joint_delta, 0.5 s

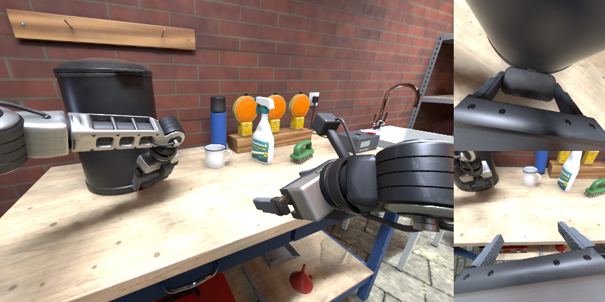R joints 113 32 -98 121 -123 49 52, 462 41 133, 63 57 -53, 75 -63 22, 110. L joints 118 49 -124 82 -104 88 -76, 535 439 37, 15 54 -83, 96 -27 0, 95. Torso joints 312. Camera 127 33 326, 88 33 -34, 35 -94 0

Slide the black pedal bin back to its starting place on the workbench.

L503500499501494502500515
